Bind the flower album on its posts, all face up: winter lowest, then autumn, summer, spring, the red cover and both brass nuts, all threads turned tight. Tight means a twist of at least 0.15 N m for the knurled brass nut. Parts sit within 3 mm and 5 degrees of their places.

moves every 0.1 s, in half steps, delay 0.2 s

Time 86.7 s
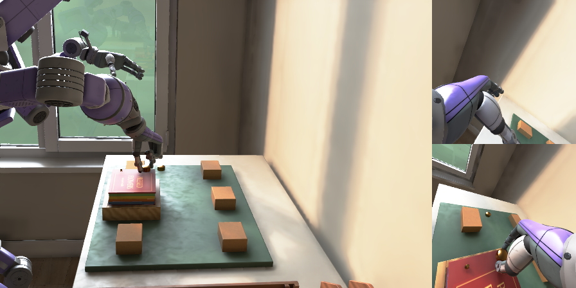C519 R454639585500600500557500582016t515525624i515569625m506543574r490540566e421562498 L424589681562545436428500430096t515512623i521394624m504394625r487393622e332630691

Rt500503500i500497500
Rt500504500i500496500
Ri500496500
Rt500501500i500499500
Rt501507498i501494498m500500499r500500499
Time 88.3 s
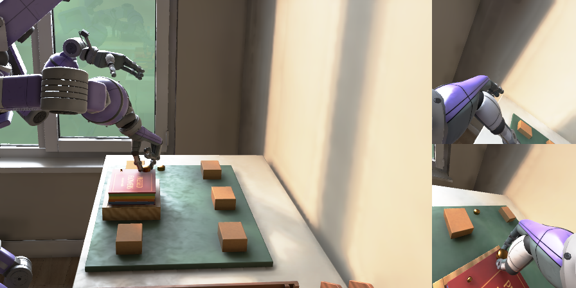C519 R454640584499600499583501556009t515530624i516564625m506543566r490540558e423567499 L423589681562545436428500430096t515512623i521394624m504394625r487393622e332630692

R501500502500608500500t502515496i502485495m500501498r500501499
R500500500500610500500e532496606
R500500500498610501500t503517495i501485495r500502499
R498500501498608501500m500501499e516496592
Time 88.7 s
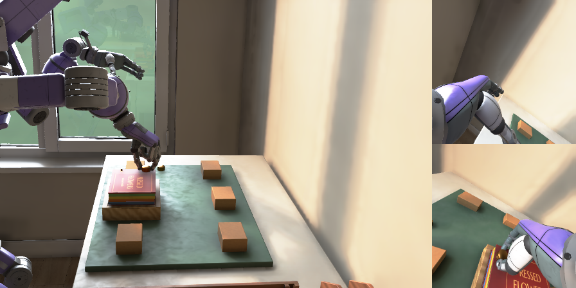C519 R454640585500600501598500481010t514529624i516564625m506544563r490542556e430568514 L424589681562545436428500430096t515512623i521394624m504394625r487393622e332630692

R498500501498608501500e508488593
R498500501498610501500e499472588
R498500501498608501500t503515496
R498500501500608500500
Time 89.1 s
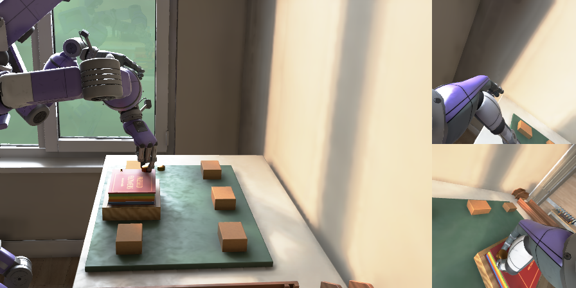C519 R454640585500600500555500416010t515530624i515564625m506545562r490543556e434567534 L424589681562545436428499430096t515512623i521394624m504394625r487393622e332630692

R500500500500608500500
R500500500500606500500i502486496
R500500500500606500500
R500500500500608500500
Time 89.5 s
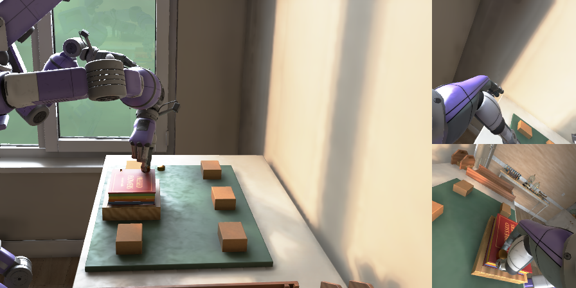C519 R454640585500600500478500403010t515530624i515564625m506545562r490543556e434569545 L424589681562545436428500430096t515512623i521394624m504394625r487393622e332630692

R500500500500606500500t501513496i502487496
R500500500500606500500t501512496e501510463
R500500500500606500500t501508498i502490498
R500500500500606500500t500504499i501494499
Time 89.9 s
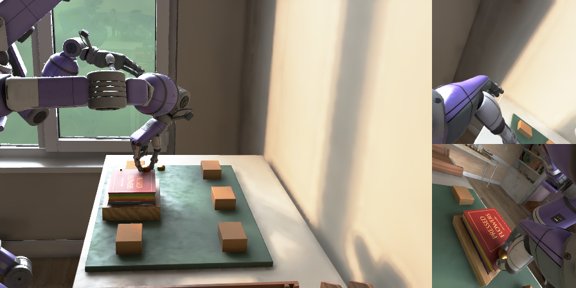C519 R454640585500600500414500449010t516530624i515565625m506545562r490543556e435575543 L424589681562545436428500430096t515512623i521394624m504394625r487393622e332630692

R500500500500608500500m500500501r500499501
R500500500500610500500t500504499i500494498m500499502
R502500499500608500500t500505499r500499502e481492405
R502500499500608500500t501507499i501492498r500500501
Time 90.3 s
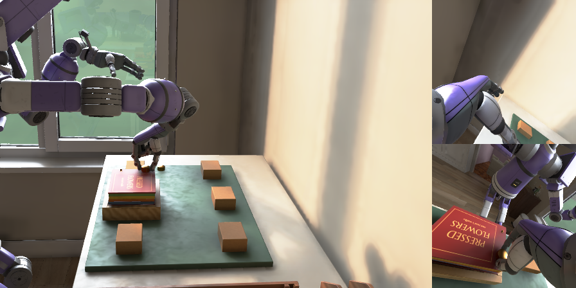C519 R453640585500600500403500526011t515529624i516565626m506545563r490543556e435576530 L423589681562545436428500430096t515512623i521394624m504394625r487393622e332630691

R500500500502608499500t501509498i502490497
R499500498502608499500t501512497i502487496m500501499r500501499e461472414 Le500502500
R500500500502608499500
R500500500502576499500t501505499i500495499
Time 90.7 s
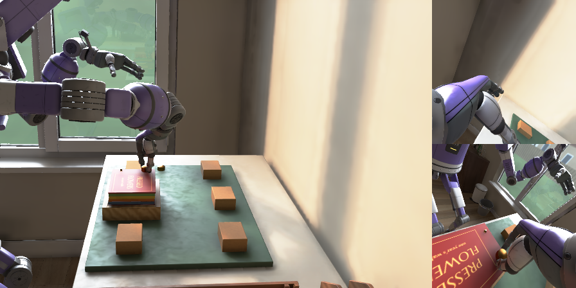C519 R454640585500600499451501587010t515529624i516564625m507544564r490543557e430574510 L423589681562545436428500430096t515512623i521394624m504394625r487393622e332630691

R500498500503530501500t501500500i500501500m500499501r500499501
Rt501499500i500502500
R501500502500500500500t501498500i500502500
Rt501498500i500502500
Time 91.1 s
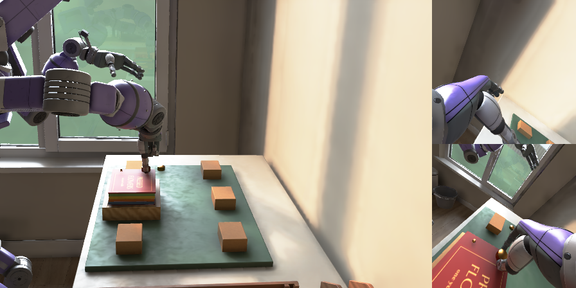C519 R454640585499600500493500600012t514528624i516565625m507545564r490543557e424568500 L423589681562545436428499430096t515512623i521394624m504394625r487393622e332630691

hold
hold
hold
R499502498500468500500
R499502498500426500500t500499500m500500501r500500501
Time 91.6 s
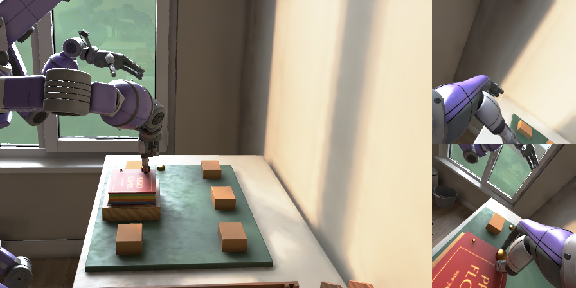C519 R454640585500600500493500600015t515526624i516568625m507544564r490542557e424568500 L423589681562545436428500430096t515512623i521394624m504394625r487393622e332630692

R502502499500400500500i500501500m500499505r500499504
R501500502500394500500m500500506r500499505
R499500503500390500500m500500506r500499505
R501500502500392500500m500500502e527506599
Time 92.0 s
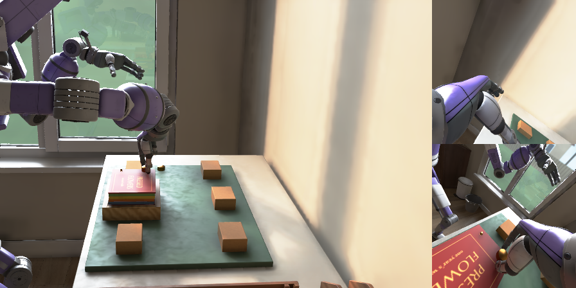C519 R454640584500600500451500587015t515526624i516568625m507544566r490542559e428574507 L423589681562545436428500430096t515512623i521394624m504394625r487393622e332630692

R500500500497394499500m500500502r500499502
R500500500497394499500
R500500500497392499500m500500502r500500501
R500500500497392499500m500500502r500500501
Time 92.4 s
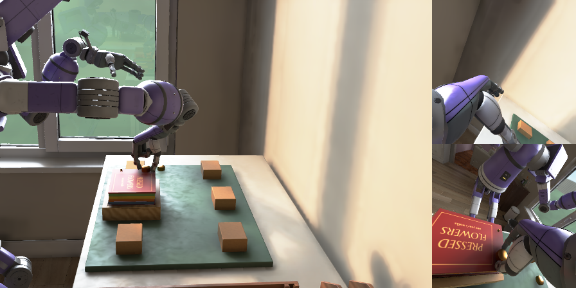C519 R454640585500600501403500524016t515525624i516569625m507543571r490541564e435576527 L424589681562545436428500430096t515512623i521394624m504394625r487393622e332630692

R501500502499392498500m500500502r500500502e496470562
R503500501499390498500
R502500499499390498500i499500500e493452537
R499500498497392499500
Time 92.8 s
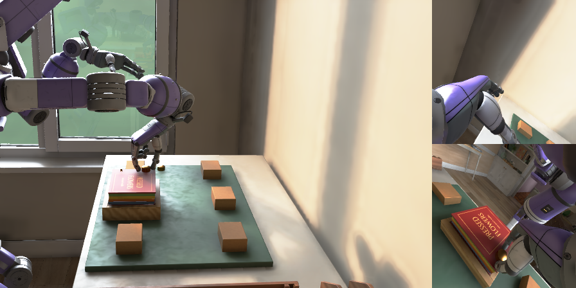C519 R453640585499600501415500448016t515525624i516569625m507543573r490540565e435574542 L424589681562545436428499430096t515512623i521394624m504394625r487393622e332630691

R499498498499392498500e493458503
R500500500500392500500
R500500500500394500500
R501498502500392500500
